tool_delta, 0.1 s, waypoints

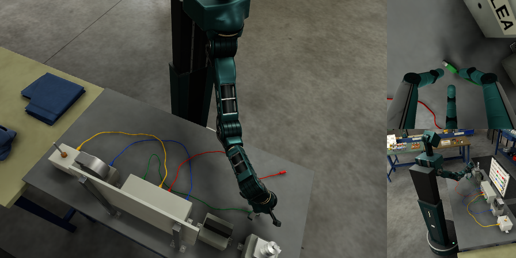R 299 988 265, -1 100 0, -100 -1 9, 36, tips 0 -26 152, 23 13 152, -22 13 152. Base. Camera 1032, 4 83 55, 100 -5 0

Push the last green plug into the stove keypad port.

R502495500501500475499t500500500i500500500m500500500 B500500500
